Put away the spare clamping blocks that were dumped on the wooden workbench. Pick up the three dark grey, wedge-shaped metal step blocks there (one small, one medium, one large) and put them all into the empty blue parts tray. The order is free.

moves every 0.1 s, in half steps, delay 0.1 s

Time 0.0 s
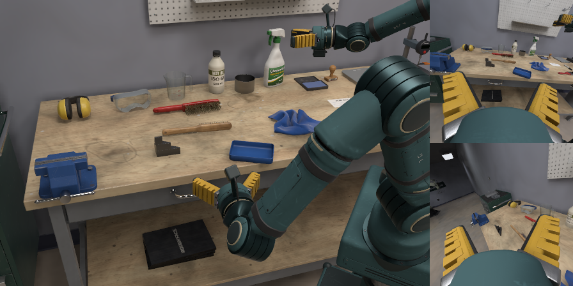C532 R563597556402507518519513597087e676554510 L508635424479507598598503521087e569564381

hold
L494502512497500500500
L486506534493500498494
L472512559489498496500
L462518579485498497490
L456520594482498496500
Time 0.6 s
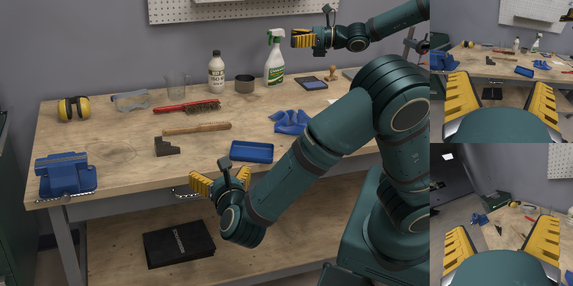C532 R563597556402507518519513597087e676554510 L504637433479513597598502521079e568564383

L455520595481498495495
L455518595481496495500
L455518595481496495496
L454520598481498495500
L455520595481498495495
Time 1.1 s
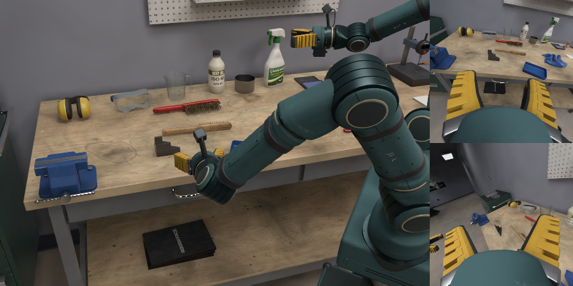C532 R563597556402507518519513597087e676554510 L492642459479530593598501522070e559567391

L456520597481496495500
L456520597482496496495
L456520597482496496500
L454520598482498496495
L453522596484498495500
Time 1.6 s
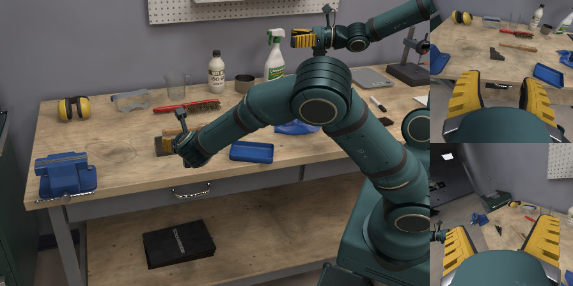C532 R563597556402507518519513597087e676554510 L481648485479546586597500523060e547573404

L455526595484496495495
L456528594482496496500
L455528592482496496494
L455532592481496495500
L455536592481498495494
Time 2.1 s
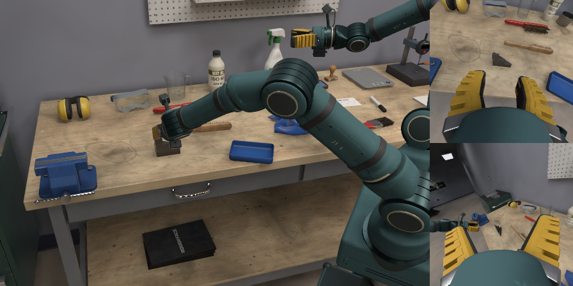C532 R563597556402507518519513597087e676554510 L469655511480561577597500525051e539582428

L456540591481498495500
L457542586479496496497
L466536574482496496500
L474530558486498498500
L484518532
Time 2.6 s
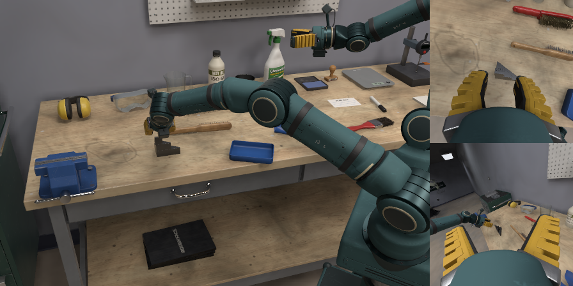C532 R563597556402507518519513597087e676554510 L458665533482574565596499527045e537604457

L494508512497498500500
hold
hold
L500504503
L495512514500498500500
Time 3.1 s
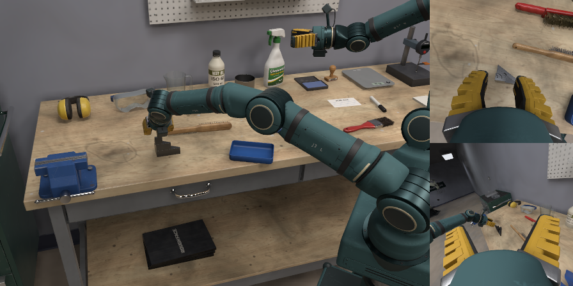C532 R563597556402507518519513597087e676554510 L457667536482576563596500527045e536612462

L493526523500496500500
L494542522
L495552514
L498542504
L500526503
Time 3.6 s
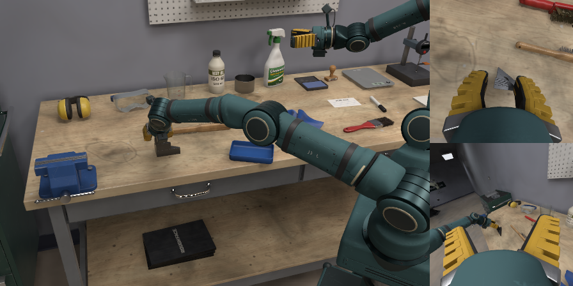C532 R563597556402507518519513597087e676554510 L456675540481576562596500529045e535622465

hold
L500504500
hold
L500500500500500500460
L500500500500500500460
L500502500500500500460
hold
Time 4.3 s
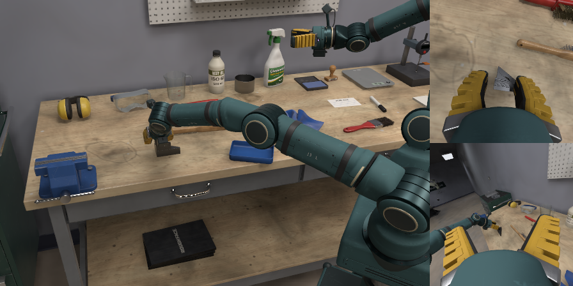C532 R563597556402507518519513597087e676554510 L456678541481576563596500529045e534624465

hold
L500500500500500500471
hold
hold
hold
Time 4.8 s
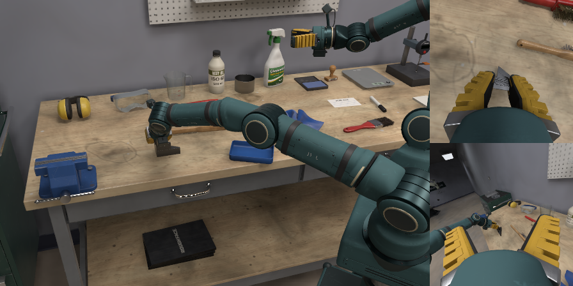C532 R563597556402507518519513597087e676554510 L456678541481576563596500529022e534624465

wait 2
L500488500
L506474501
L532458498500508500500
L562456495500514500500
L588468493500516500500
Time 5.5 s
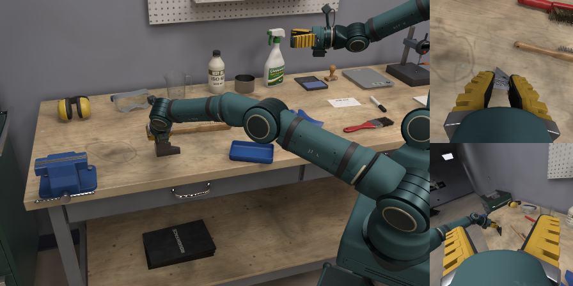C532 R563597556402507518519513597087e676554510 L458674540482576563596500527022e536617464

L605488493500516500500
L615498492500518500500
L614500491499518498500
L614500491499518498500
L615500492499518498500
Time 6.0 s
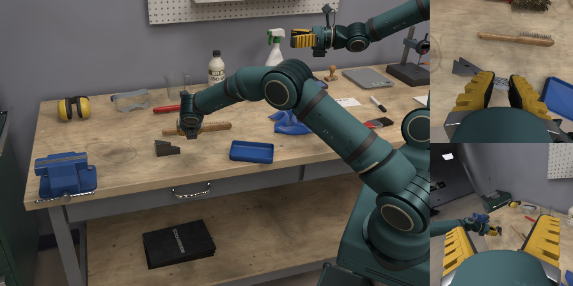C532 R563597556402507518519513597087e676554510 L483670538491575565599501514022e545591457

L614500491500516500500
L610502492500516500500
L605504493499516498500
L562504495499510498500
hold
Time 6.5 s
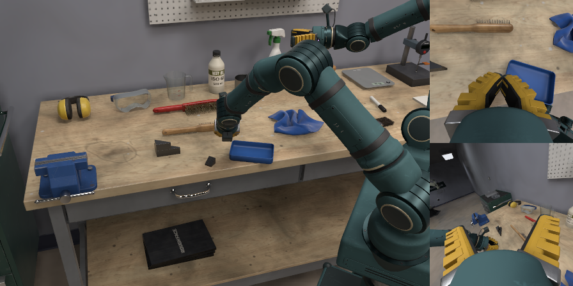C532 R563597556402507518519513597087e676554510 L516670535501575566600501497000e550579448

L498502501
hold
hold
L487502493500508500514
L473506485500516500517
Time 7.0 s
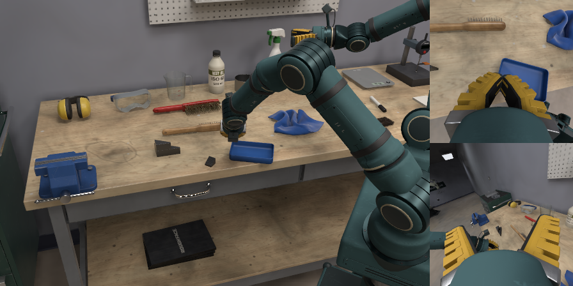C532 R563597556402507518519513597087e676554510 L519670535503575566600500496000e551579448

L457510477498524501500
L453512475497530500527
L453518475497532500500
L453524475498532501509
L457528477500532500500
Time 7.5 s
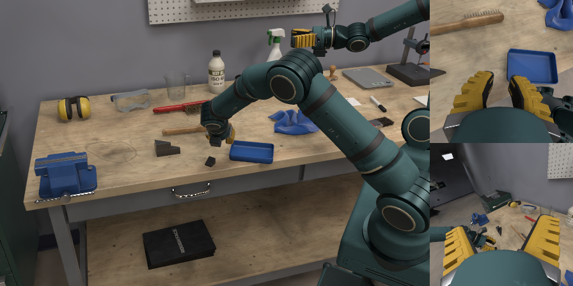C532 R563597556402507518519513597087e676554510 L510672531515576563597500476028e544585448

L461530479499530498504
L471528485497524500500
L479524489498518501500
L491512494500510500500
L498504497
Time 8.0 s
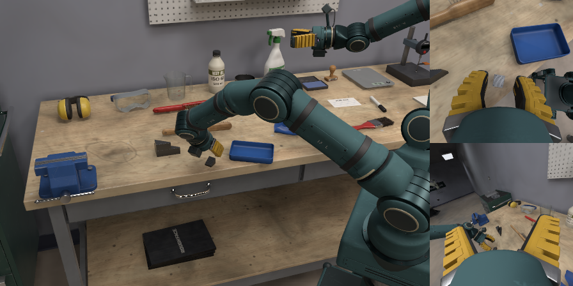C532 R563597556402507518519513597087e676554510 L499680525532577555587500450044e536597450

hold
hold
L505512514
L511528524
L513540523
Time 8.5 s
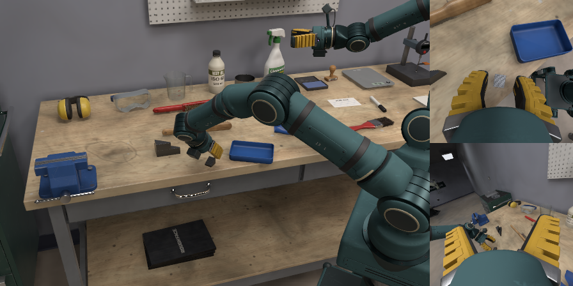C532 R563597556402507518519513597087e676554510 L500683526533577554586500449044e536599451

L507542512
L502534503
L500524500
L500512500
hold
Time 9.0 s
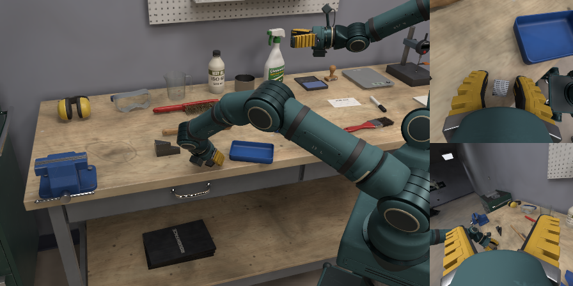C532 R563597556402507518519513597087e676554510 L501691529533577554586500449044e534605454

hold
L500500500500500500460
L500500500500500500460
L500500500500500500460
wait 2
L500500500500500500474
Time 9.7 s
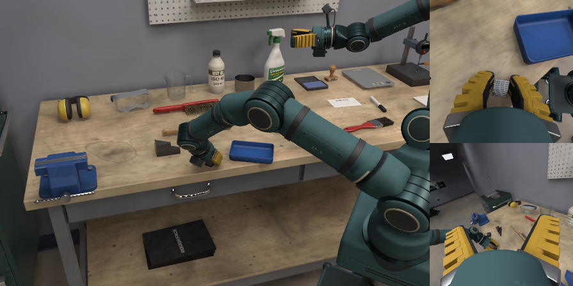C532 R563597556402507518519513597087e676554510 L501691529533577554586500449024e534605454

hold
hold
hold
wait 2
L501488502
L504470502500498500500
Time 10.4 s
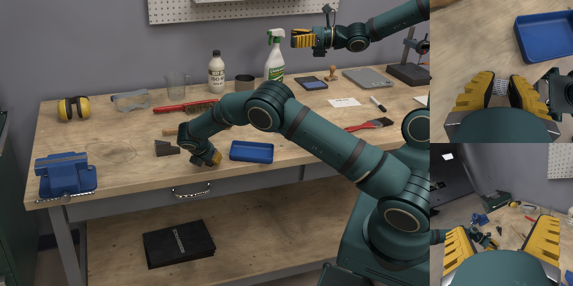C532 R563597556402507518519513597087e676554510 L501691529533577554586500449022e534605454

L516448511500490500500
L532438518500482500500
L557454532500478500500
L579478538500476500500
L594494531500476500500
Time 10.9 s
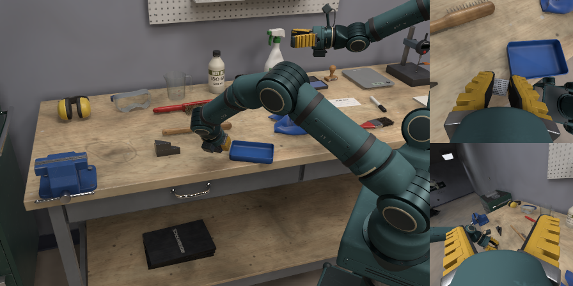C532 R563597556402507518519513597087e676554510 L510680534525577559592500461022e540593453

L599500515500476500500
L600504502500478500500
L595506495500482500500
L572506492498488501500
L551504491498492501500
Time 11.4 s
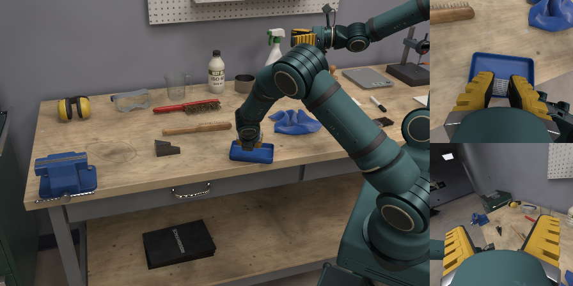C532 R563597556402507518519513597087e676554510 L536680536513577562598500480022e548582450

L528502494500496500500
hold
hold
hold
L500512500
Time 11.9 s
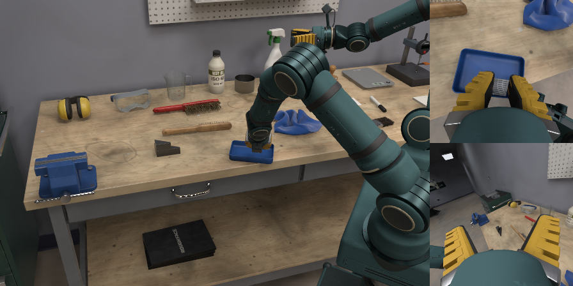C532 R563597556402507518519513597087e676554510 L541681535511577562598500483022e548581448

L500524500
L498530501
L497530500
L500526500
L500522500
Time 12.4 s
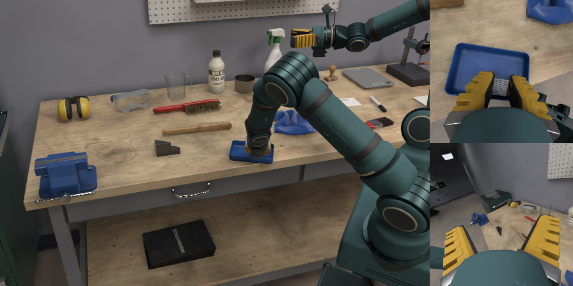C532 R563597556402507518519513597087e676554510 L541687535511577562598500483022e543586448

L500516500
L500510500
hold
hold
hold
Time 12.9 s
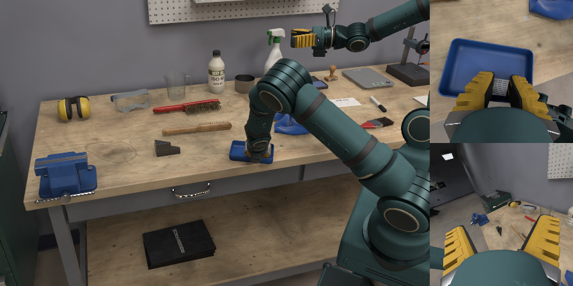C532 R563597556402507518519513597087e676554510 L541690535511577563598500482022e540590448

L500502500500500500514
hold
hold
hold
L500500500
hold
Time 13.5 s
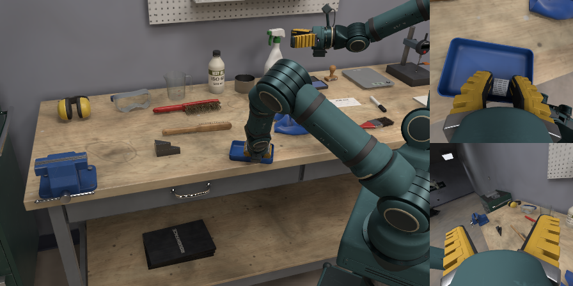C532 R563597556402507518519513597087e676554510 L541690535511577562598500482031e540590448

hold
hold
L500478500
L500456497500498500503
L498432491500492500500
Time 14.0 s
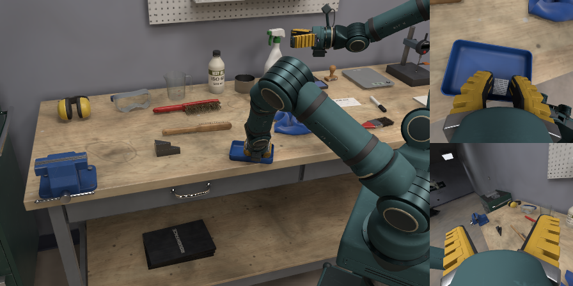C532 R563597556402507518519513597087e676554510 L541689535511577562598500483031e541588448

R497502500 L494422479500484500509
R479512496499500496500 L486422453502478499500
R457524493498500491496 L477436427502476499503
R430536488499500486500 L469452407500476500500
R413546486499502483492 L469468400500478500504
